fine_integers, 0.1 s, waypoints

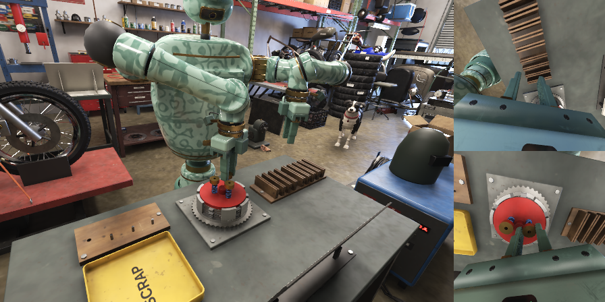R 468 -61 977, 1 1 -100, -56 83 0, 26. L 416 171 1041, -1 1 -100, 95 -31 -1, 34. Base. Camera 951 -299 1304, -81 39 -43, 40 91 6
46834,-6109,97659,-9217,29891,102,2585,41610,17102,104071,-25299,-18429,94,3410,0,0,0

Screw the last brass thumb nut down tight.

46859,-6089,97633,-3352,31178,102,28,41619,17097,104073,-25366,-18426,-82,3409,-60,83,8
